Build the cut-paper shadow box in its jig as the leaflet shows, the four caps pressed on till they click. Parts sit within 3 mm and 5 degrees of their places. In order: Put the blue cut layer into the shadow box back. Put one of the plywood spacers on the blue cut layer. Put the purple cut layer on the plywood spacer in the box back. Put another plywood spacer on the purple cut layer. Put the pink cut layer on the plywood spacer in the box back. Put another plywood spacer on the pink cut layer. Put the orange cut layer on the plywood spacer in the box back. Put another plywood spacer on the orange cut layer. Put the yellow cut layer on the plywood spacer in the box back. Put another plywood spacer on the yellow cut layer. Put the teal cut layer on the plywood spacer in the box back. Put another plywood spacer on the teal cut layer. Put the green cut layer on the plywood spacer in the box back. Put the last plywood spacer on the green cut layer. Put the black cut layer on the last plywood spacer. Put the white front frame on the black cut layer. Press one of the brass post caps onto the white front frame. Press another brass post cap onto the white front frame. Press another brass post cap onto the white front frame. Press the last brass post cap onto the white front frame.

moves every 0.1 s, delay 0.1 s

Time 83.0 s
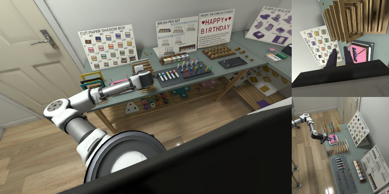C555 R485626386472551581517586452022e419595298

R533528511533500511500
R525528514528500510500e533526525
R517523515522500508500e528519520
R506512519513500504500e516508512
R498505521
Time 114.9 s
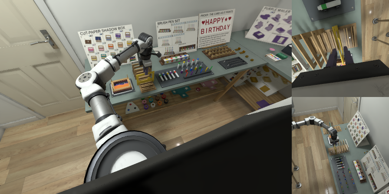C555 R497634396498600502532503405022e442584325

R508493495534503504500e469503474
R509496494535503504500e474504476
R510497494535503505500
R508499495535502506500
R505503497534500509500
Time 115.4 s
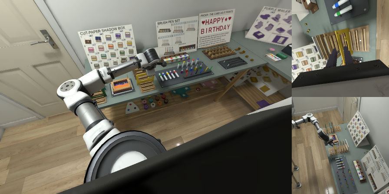C555 R502630393492579561524561425022e428587312

R502508499534497511500
R500512501533494512500
R499513500532493513500e518523511
R498513500532493514500e524522515
R499511499528494512500e524520514
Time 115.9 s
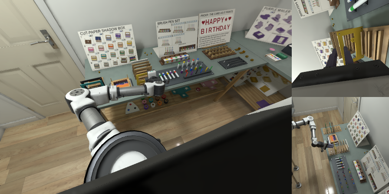C555 R503634393477535591513593467022e431597313

R500509498522495509500e520518511
R500504499514497506500e513510507
Re507504504
hold
hold
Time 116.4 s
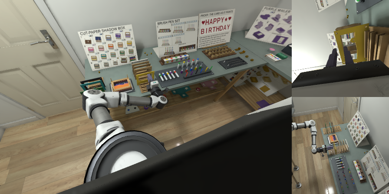C555 R503638392469500595500600500022e440603318

R493499506498499499500
R487499513497499499500
R484499516497499499500
R486499514497499499500
R492499509
